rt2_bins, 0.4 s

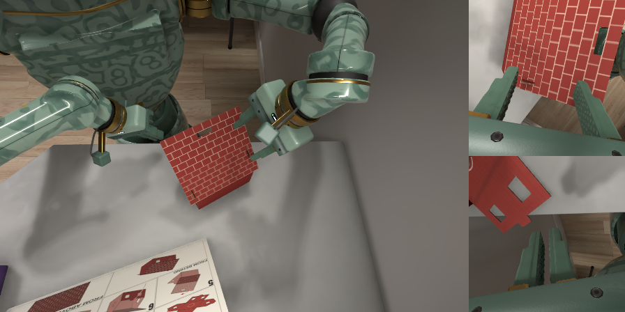R 340 48 70, 0 50 -87, -35 -81 -47, 8. L 480 222 201, -18 -39 -91, -95 -16 25, 61. Base. Camera 664 85 632, -34 21 -92, 36 93 8

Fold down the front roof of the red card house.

0 119 158 113 89 125 169 255 132 110 114 138 140 125 114 128 128 128
